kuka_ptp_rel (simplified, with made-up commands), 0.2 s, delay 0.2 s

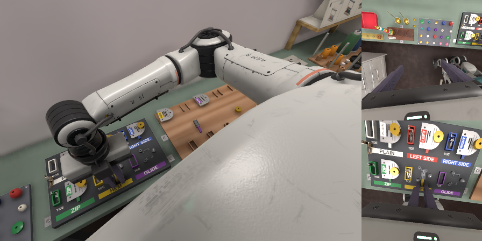R joints 76 21 -92 107 -104 87 100, 369 -31 23, -1 1 -100, -22 -98 -1, 14. L joints -1 120 14 105 122 -94 20, 357 421 304, 0 0 -100, 0 -100 0, 128. Torso joints 358. Base. Head -42 52. Camera 126 -50 510, 46 -41 -79, -67 -74 0

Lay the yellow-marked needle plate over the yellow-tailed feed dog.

R: PTP_REL {A1 1.93, A2 2.47, A3 1.53, A4 1.05, A5 2.49, A6 1.23, A7 -5.93}
R: GRIP(53.7)
L: PTP_REL {A1 -0.12, A2 0.10, A3 0.09, A4 -0.03, A5 0.06, A6 0.04, A7 0.03}
